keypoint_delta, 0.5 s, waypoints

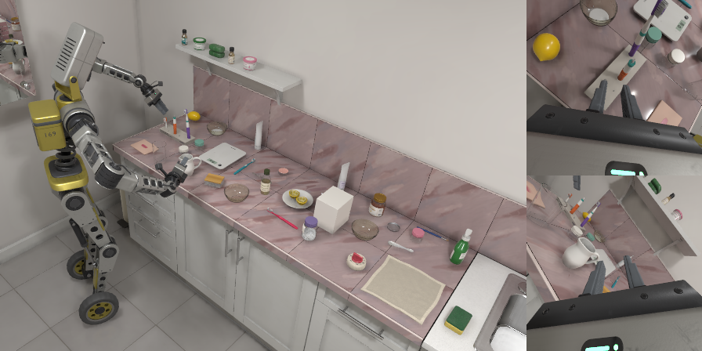R -276 1155 1716, 19 -1 98, 42 -90 -9, 34. L -462 1184 2267, 64 76 -11, -18 0 -98, 26. Base. Camera 1325, 4 57 82, 100 -8 0

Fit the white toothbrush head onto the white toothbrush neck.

R500500500 L488533572450500443489500426 B500500500
